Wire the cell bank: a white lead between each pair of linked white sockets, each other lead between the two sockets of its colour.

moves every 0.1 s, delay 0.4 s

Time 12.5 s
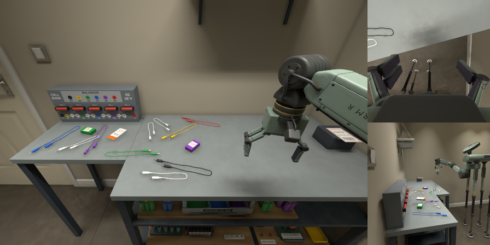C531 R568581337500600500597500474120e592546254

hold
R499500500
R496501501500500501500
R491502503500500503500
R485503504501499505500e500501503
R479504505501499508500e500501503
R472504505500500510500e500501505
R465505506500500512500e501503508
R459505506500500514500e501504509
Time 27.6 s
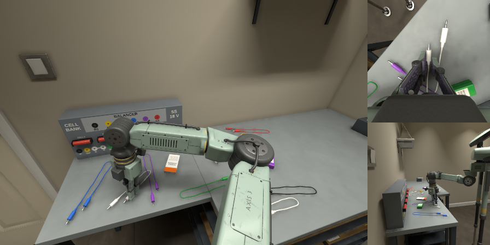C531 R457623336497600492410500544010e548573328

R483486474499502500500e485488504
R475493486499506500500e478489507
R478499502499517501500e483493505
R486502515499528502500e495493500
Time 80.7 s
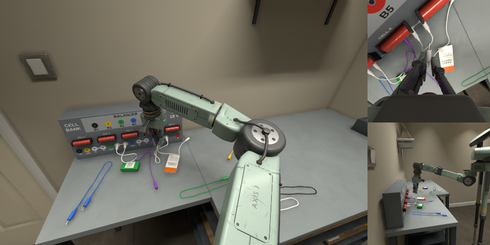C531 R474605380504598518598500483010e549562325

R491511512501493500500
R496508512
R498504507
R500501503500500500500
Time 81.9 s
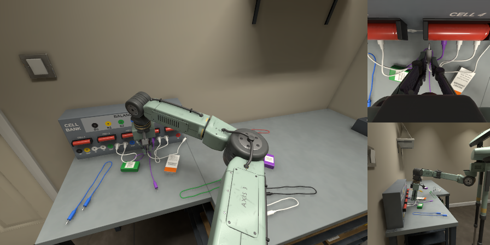C531 R462616386494598520596500528010e543570330

R499496503513500504500e517497493
R499496504516500505500
R500499503516500505500
R499499504514500505500
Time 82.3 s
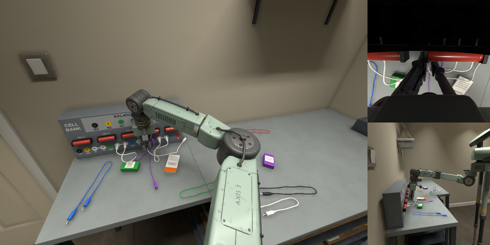C531 R460616390493597524596500529010e542571330

R498499506509500503500
R498499509505500502500
R497499511
R497499509
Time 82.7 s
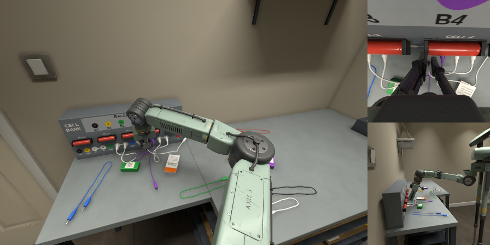C531 R460616391488590541596500529010e548571328

R498499508
hold
R499499505
R499499503
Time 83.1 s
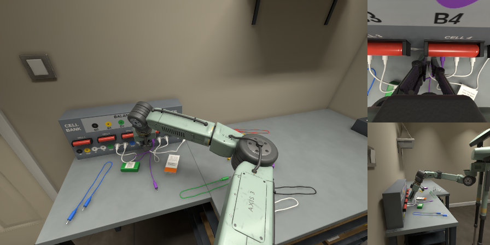C531 R460616392486588545596500529010e550573327

R499499502
R499499501
hold
hold
R500499501501500500510
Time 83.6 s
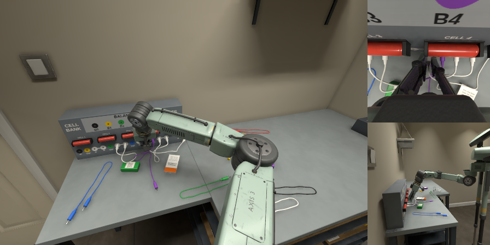C531 R460616392486588545596500529010e550573327

R500498500
R501494496
R503489491500500500507e505491496
R508480482499502500500e510485492
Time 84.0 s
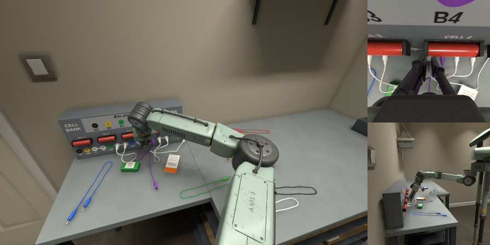C531 R460616392486588546596500529010e550573327

R515474473498504500500
R525472464496507499500
R535472460493510498500e522481481
R544476464490513498500e525483478
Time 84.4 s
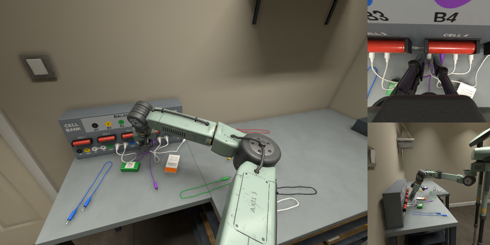C531 R461612389486588546596500528022e553569325

R550481474489515499500e525487477
R551493500489515499500e518495484
R548503524489515499500e508502494
R538511540490514500500e495506506
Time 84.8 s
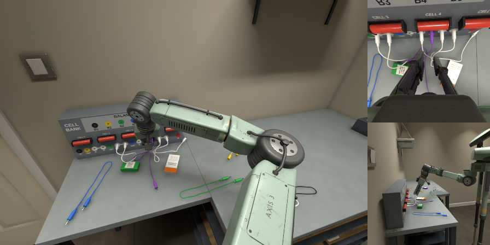C531 R471602376491590543598500520022e559563320

R524516544491512500500e486508514
R511518536495507500500e484507515
R504520525498504500500
R500518515
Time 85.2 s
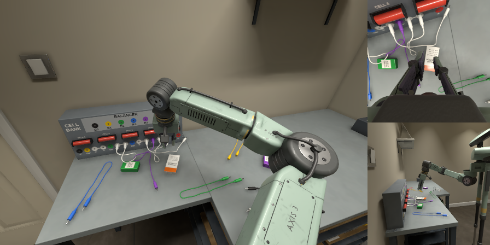C531 R493598377501596528600501496022e566562314

R499515509
R499508504
R499502501500500500500
hold
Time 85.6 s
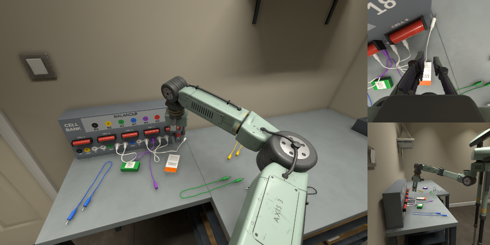C531 R498605390502598521599500486022e562564318

hold
R500505502
R500511503
R499519505
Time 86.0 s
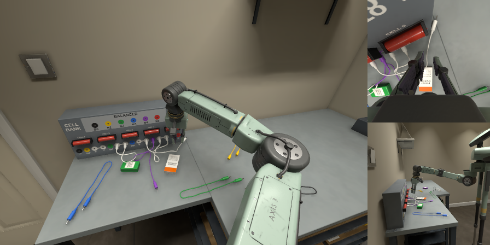C531 R497609392503598521599500486022e561566319

R498523506
R498522506e498508503
R499520505
R499515503
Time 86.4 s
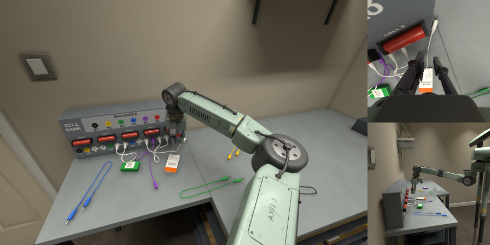C531 R497611393503598521599500486022e561568320

R500512502500500500478
R500506502
R500502501
hold
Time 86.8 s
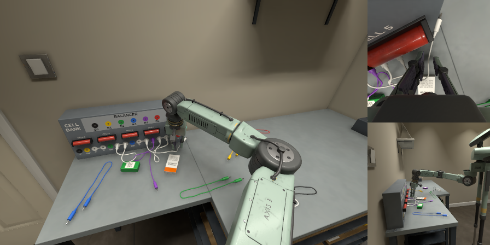C531 R497620395503598521599500486022e560572321

hold
hold
hold
hold
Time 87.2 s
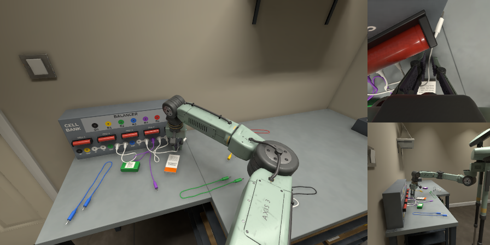C531 R496623396503598521599500486007e560574321

R500499499
R501494497500502500500
R502487494500505500500
R504479491500510500500
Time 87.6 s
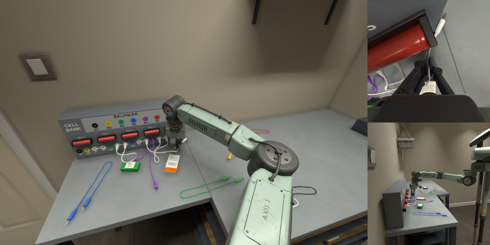C531 R496623396503598521599500486002e560574321

R507476489499515500500e502484496
R510480490497521501500e500484497
R512488492496526501500
R512493494496528501500
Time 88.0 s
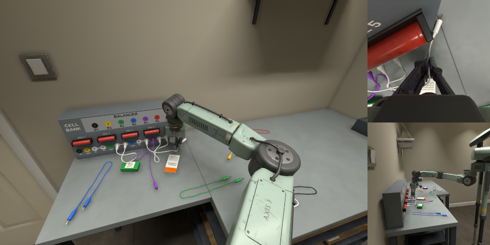C531 R497621395503598521598500482002e560573321

R511495495497527502500
R508501496498524502500
R504509499498520502500e499502501
R500515502498516502500e497504503
